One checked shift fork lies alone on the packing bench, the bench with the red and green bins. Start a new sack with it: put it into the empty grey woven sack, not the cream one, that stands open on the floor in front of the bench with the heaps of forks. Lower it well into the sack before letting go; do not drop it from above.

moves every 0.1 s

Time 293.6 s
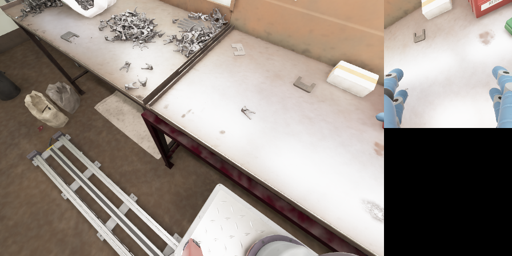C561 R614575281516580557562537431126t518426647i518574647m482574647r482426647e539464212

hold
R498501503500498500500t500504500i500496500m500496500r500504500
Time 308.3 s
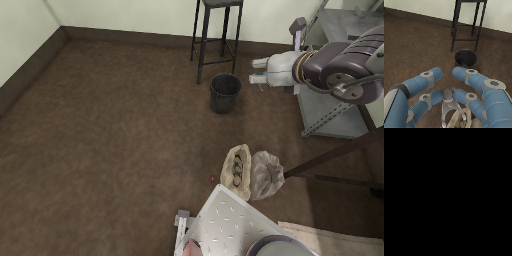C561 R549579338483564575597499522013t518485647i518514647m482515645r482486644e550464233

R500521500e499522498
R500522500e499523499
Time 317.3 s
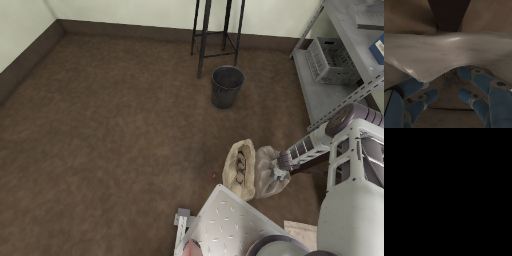C561 R627748307514599500496501400030t518477647i518523647m482523646r482477646e612594298

R500453500
R499451499
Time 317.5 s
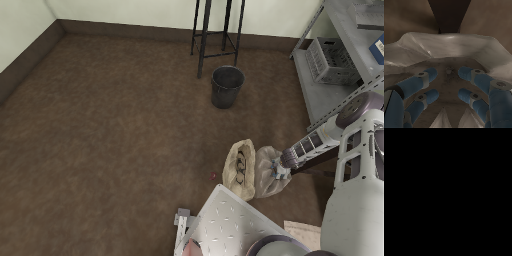C561 R627741307515599500496501400030t518477647i518523647m482523646r482477646e613584300

R499450499
R498451499
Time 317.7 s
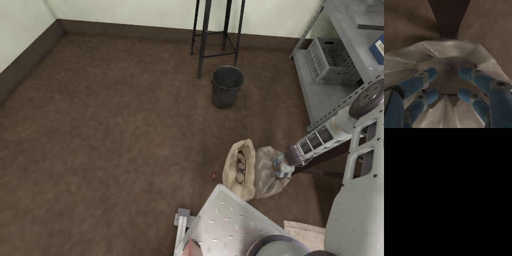C561 R627728307515599500496501400030t518477647i518523647m482523646r482477646e613574301

R497453500
R497455500
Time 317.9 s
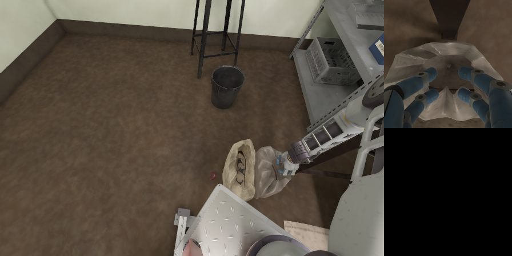C561 R626720307515599500496501400030t518477647i518523647m482523646r482477646e613564301

R497460499
R497465499
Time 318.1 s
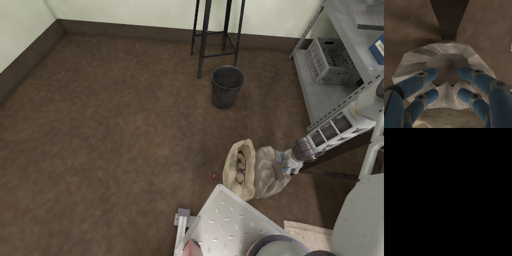C561 R626710307515599500496501400030t518477647i518523647m482523646r482477646e612555300

R497470499
R498474500
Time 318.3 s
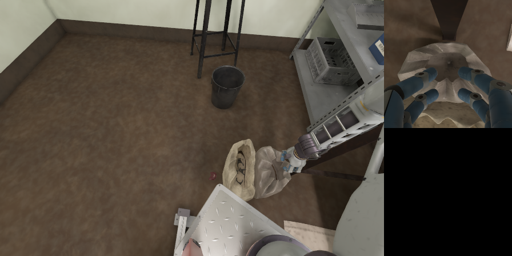C561 R625705307515599500496501400030t518477647i518523647m482523646r482477646e611549300

R499480499
R499485499
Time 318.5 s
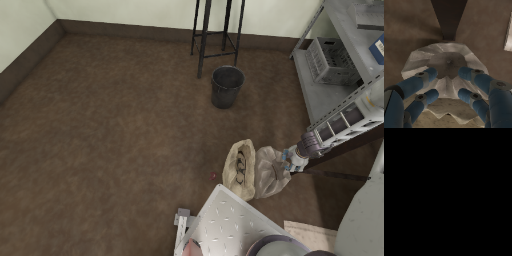C561 R625701307514599500496501400030t518477647i518523647m482523646r482477646e610545299

R499492499
hold
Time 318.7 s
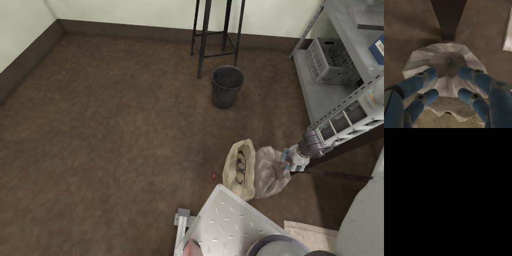C561 R625699307514599500496501400030t518477647i518523647m482523646r482477646e610542299

hold
hold
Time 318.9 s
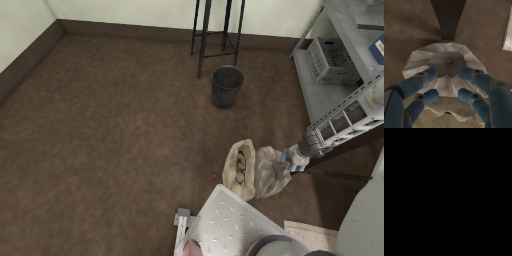C561 R625699307514599500496500400030t518477647i518523647m482523646r482477646e610543299

hold
hold
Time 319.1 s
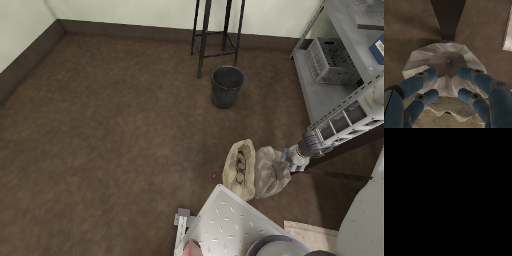C561 R625699307514599500496500400030t518477647i518523647m482523646r482477646e610543299

hold
hold
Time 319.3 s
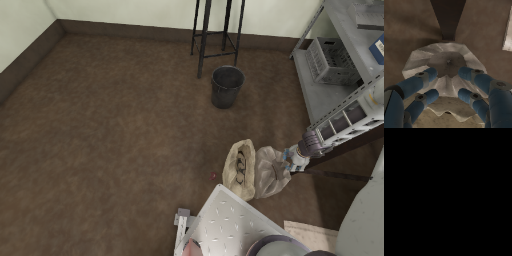C561 R625699307514599500496500400030t518477647i518523647m482523646r482477646e610543299

done
